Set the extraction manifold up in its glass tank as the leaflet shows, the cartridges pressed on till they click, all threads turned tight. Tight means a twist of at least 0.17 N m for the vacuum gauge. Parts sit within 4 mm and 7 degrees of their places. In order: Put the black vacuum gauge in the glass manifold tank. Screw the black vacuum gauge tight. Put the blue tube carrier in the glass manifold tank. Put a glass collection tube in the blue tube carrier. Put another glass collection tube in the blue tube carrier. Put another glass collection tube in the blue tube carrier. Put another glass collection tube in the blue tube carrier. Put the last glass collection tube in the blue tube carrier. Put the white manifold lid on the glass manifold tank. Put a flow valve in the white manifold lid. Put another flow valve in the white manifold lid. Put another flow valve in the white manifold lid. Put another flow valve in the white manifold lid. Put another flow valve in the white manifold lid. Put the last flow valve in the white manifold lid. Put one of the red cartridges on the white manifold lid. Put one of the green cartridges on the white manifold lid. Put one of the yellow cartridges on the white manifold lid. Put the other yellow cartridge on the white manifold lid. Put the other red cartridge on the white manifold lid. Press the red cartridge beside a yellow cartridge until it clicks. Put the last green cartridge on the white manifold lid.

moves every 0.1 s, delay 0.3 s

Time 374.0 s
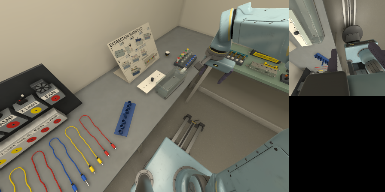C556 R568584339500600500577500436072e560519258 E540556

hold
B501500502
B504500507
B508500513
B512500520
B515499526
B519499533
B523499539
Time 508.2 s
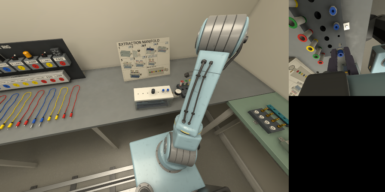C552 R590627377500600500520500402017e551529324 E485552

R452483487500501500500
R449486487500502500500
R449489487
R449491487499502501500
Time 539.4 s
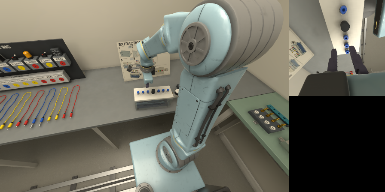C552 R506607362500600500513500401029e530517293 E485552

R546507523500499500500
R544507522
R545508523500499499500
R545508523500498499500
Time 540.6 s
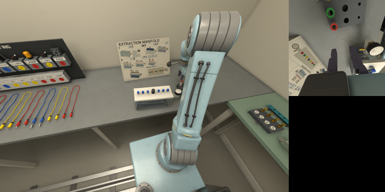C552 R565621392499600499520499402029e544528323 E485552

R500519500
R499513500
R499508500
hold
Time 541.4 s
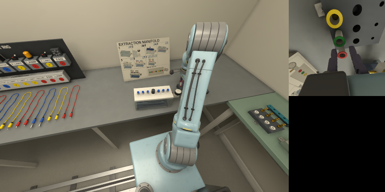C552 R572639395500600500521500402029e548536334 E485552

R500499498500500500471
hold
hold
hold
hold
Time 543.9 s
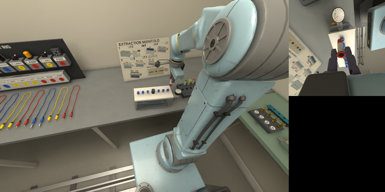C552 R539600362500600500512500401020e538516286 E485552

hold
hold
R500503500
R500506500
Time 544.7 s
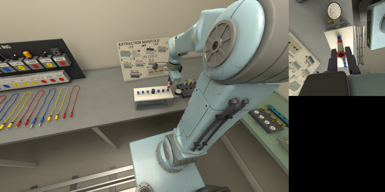C552 R537603360500600500512500401020e538516286 E485552

R500511500
R500514500
R500514500
R500512500499500500500
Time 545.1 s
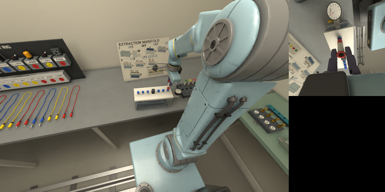C552 R537605360500600500511500401020e537516287 E485552

hold
R500511500
R500506499
R500501499
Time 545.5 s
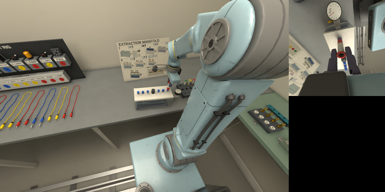C552 R537606361500600499511499401020e537516288 E485552

R500500500
hold
R500500500
hold
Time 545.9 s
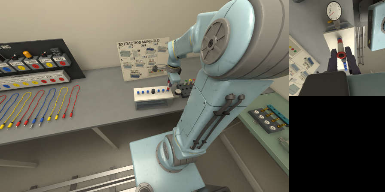C552 R537606360500600499512499401020e537516288 E485552

R500500500500500500510
R500500500500500500509
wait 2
R500499500
R500490500
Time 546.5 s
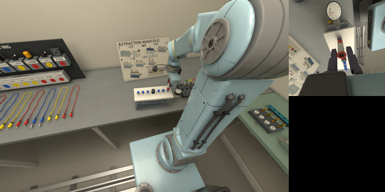C552 R537606360500600499512499401027e537516288 E485552

R501482502
R505479506500499500500
R512482511
R521495518500499500500
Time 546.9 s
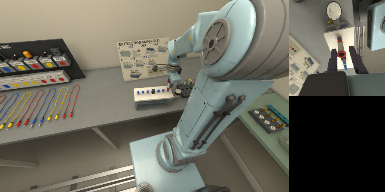C552 R537605360500600499511499401029e537516287 E485552

R528510524500498500500
R532520528500498500500
R533524528501498500500
R533526527501498500500
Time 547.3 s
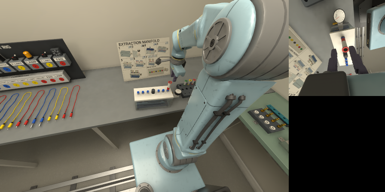C552 R543598365500600499513499401029e538516289 E485552

R533526528
R533526529500498500500
R533526528
R532528527501498500500e518519536
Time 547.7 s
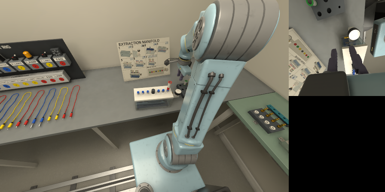C552 R557608377500600499516499401029e540520305 E485552

R531529526501498500500e520521534
R525530522e517521530
R519531517500499500500
R511528510
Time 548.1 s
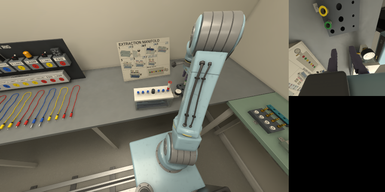C552 R571620389500600499519499402029e546528323 E485552

R504523503
R500515500
R499510500
R500505500
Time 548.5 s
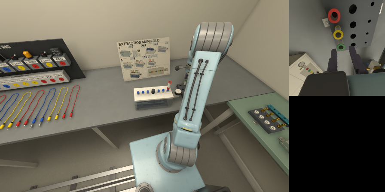C552 R580633397499600499521499402029e552537334 E485552

hold
hold
R500500499
R500500498500500500471
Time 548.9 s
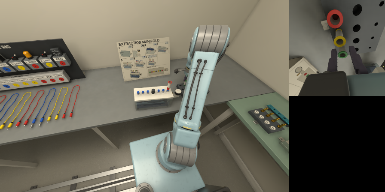C552 R580638397499600499521499402029e552538336 E485552

hold
hold
hold
hold
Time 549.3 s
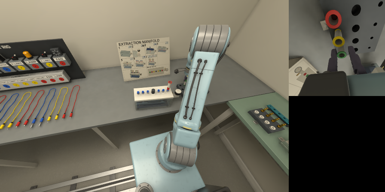C552 R580638396499600499520499402023e552538336 E485552

hold
R500499500
R500490500
R499478499
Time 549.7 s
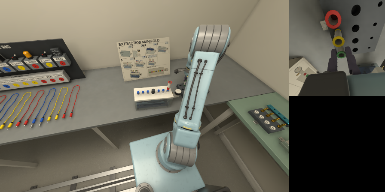C552 R580638396499600499520499402020e552538336 E485552

R497465498
R494456495
R486456489
R476459482500501500500
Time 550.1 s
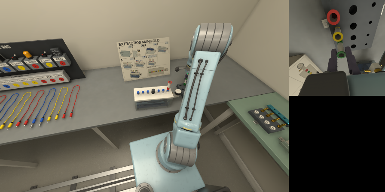C552 R580631396499600499520499402020e552536334 E485552

R469465477500502500500
R467470476500502500500
R466472475
R464471474499502500500
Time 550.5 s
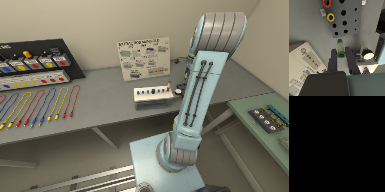C552 R572612390500600500519500402020e547528322 E485552

R464470474
R465471475500502500500
R466471475500502500500
R465472474
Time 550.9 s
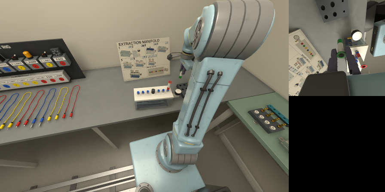C552 R557599379500600500517500401020e540520306 E485552

R465479475500501500500
R466488476500502500500
R473508480
R481526486499501501500
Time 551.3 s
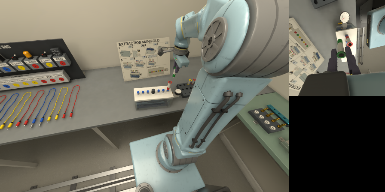C552 R541587368500600500514500401020e538516289 E485552

R489533493
R495532497500500500500
R498524498
R500515499
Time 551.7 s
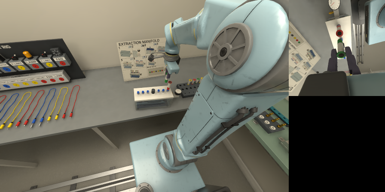C552 R531592360500600499512499401020e538516281 E485552

R500506500
hold
R500500500
hold
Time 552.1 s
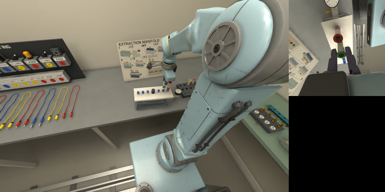C552 R530601359500600500512500401020e537516284 E485552

R500501500
R500503500
R500506500499500501500
R500507500
R501506500
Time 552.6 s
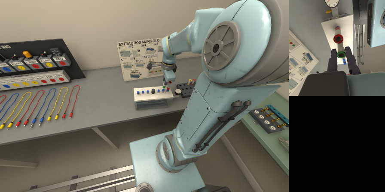C552 R530602359500600500512500401020e537516285 E485552

R500506500
R500508500
R500511500
R501514500
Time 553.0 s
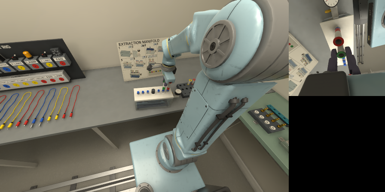C552 R530604359499600499512499401020e537516286 E485552

R501514500
R500513500
hold
hold
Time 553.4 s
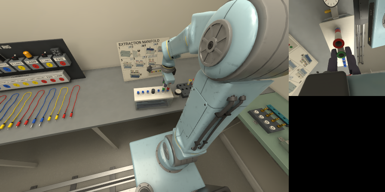C552 R530606359499600499512499401020e536516287 E485552

R500506499
R500501499
R500500499
hold
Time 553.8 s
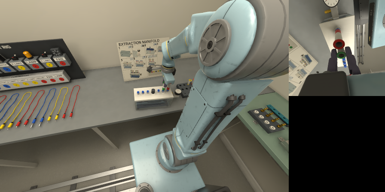C552 R530606359499600499512499401020e536516288 E485552

hold
R500500500500500500510
hold
hold
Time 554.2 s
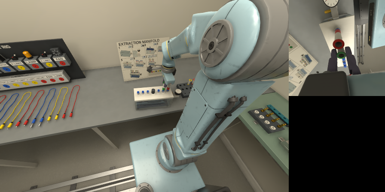C552 R530606359499600499512499401020e536516287 E485552

hold
R500499500
R500490501
R501481502
R507477506
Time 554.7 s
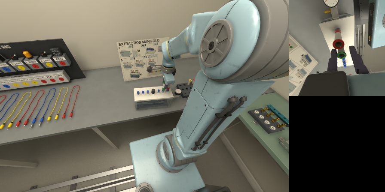C552 R530606359499600499512499401030e536516287 E485552

R516479511
R527490518500499500500
R535503523500498499500
R540512527500498499500
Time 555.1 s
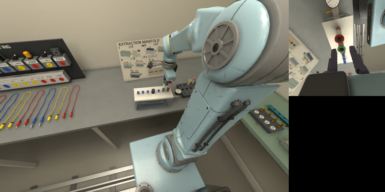C552 R531599360499600499512499401030e537516285 E485552

R539517527500498500500
R539520526
R538522525500499500500
R538522525501498500500
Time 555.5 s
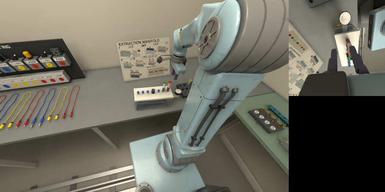C552 R545599370500600499514499401030e538517294 E485552

R538522526
R538524526500499499500
R537526525500498499500
R536527524e522520533
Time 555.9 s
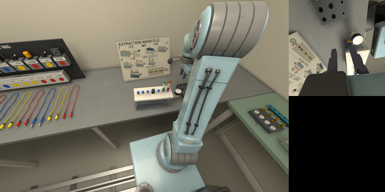C552 R562608381499600499517499401030e541522310 E485552

R535529523501499500500
R529532520501499500500
R520532515
R511528508
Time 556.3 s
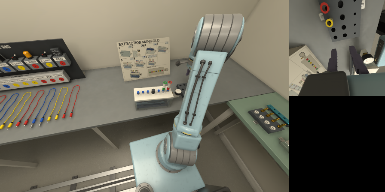C552 R579620392500600499519499402030e549530326 E485552

R504523503
R500515500
R500510500
R500505500
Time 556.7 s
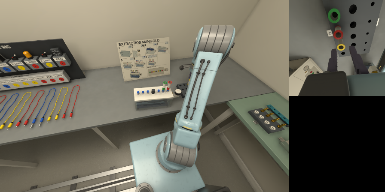C552 R588633399500600500520500402030e556539336 E485552

hold
hold
R500500499
R500500498500499500470
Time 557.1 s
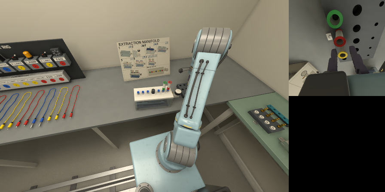C552 R588638399500600500520500402030e557541338 E485552

hold
hold
hold
hold
hold
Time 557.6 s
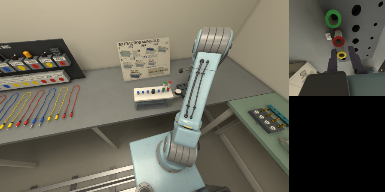C552 R588638398500600500521500402023e557540338 E485552

R500498500
R500489499
R500477499
R498463499
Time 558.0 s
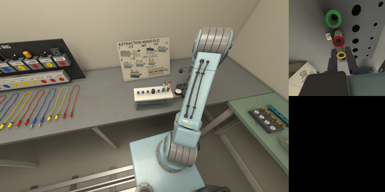C552 R588638398500600500521500402020e557540338 E485552

R494455497
R486452491500501500500
R477457486
R467463481499501500500
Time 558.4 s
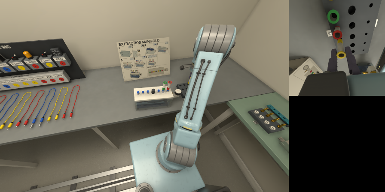C552 R588629398500600500521500402020e555537334 E485552

R462471477499502500500
R460473476
R459473475500501500500
R459473476500501501500
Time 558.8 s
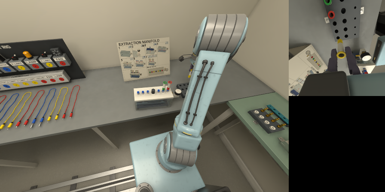C552 R578609392500600500520500402020e548528322 E485552

R460473476500502501500
R461473477499502500500
R460473476
R458475475500501500500
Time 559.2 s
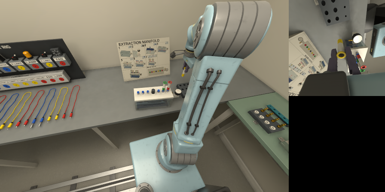C552 R561597381500600500517500402020e541520305 E485552

R458480475500502500500
R457490475
R460502477500501500500
R468517481
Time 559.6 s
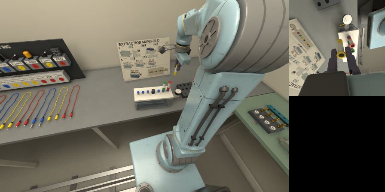C552 R543586371500600500515500401020e538517290 E485552

R477529486500501501500
R487535493
R494534496
R497526498
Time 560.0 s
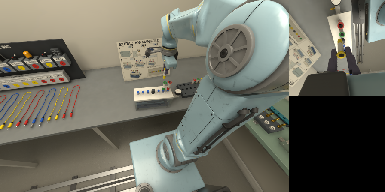C552 R526586361501600500513500401020e537516281 E485552

R499516500
R500506500
hold
hold
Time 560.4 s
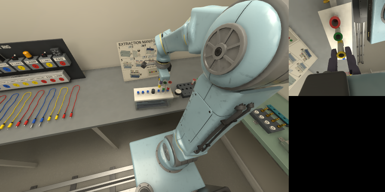C552 R522600358500600500512500401020e536516283 E485552

hold
R500504500
R500507500
R500507501
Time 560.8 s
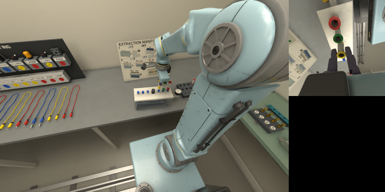C552 R522602358500600500512500401020e536516284 E485552

R500506501
R500507500
R500508500
R500511500
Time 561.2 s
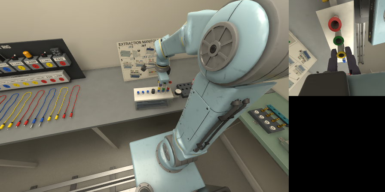C552 R522604358500600500512500401020e536516285 E485552

R500514500
R500514499
R500515499
hold
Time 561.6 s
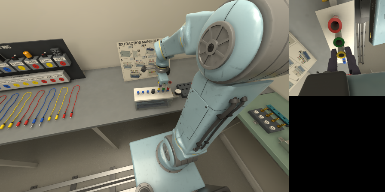C552 R522605359500600500512500401020e535516287 E485552

hold
R500506500
R501501500
R501500500
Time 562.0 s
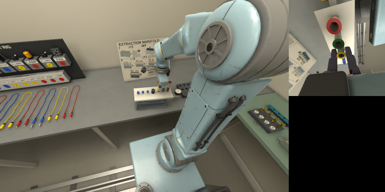C552 R522607358500600500512500401020e535516287 E485552

hold
R500500500
hold
R500500500500500500510
R500500500500500500509
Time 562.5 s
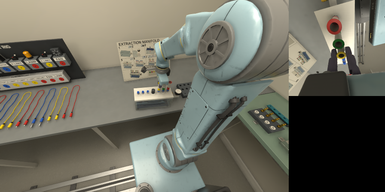C552 R522606358499600500512500401020e535516286 E485552

hold
hold
R500499500
R500490501
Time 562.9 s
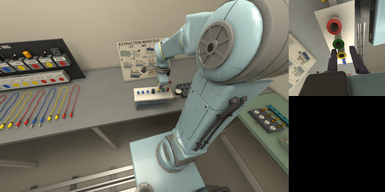C552 R522606358500600500512500401029e535516287 E485552

R500479502
R503467502
R508462504
R516472508
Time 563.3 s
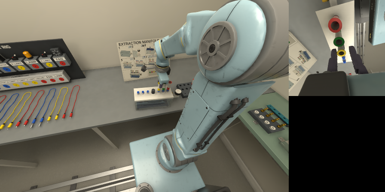C552 R522603358500600500512500401029e536516286 E485552

R524489512
R533505517499499500500
R539515520
R543519522500499500500
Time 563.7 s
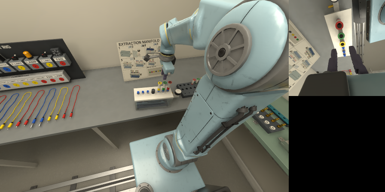C552 R527590361500600500512500401029e537516282 E485552

R543519521
R544519521500499499500
R544520522500498499500
R544520522
